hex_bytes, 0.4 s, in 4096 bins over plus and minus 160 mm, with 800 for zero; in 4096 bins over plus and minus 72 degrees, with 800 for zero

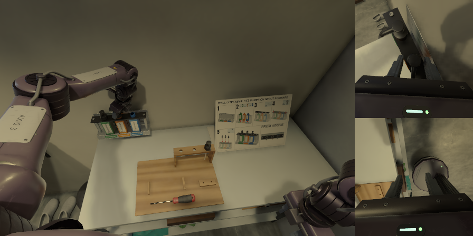R 341 578 101, 5 100 1, 11 0 -99, 50. L -301 584 574, -44 88 18, 39 1 92, 45. Base. Head 16 47. Camera 809, 0 73 68, 100 0 0

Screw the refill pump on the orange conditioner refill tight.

8047FF8028008008008B37F97FF820800800800C0C800800800800800
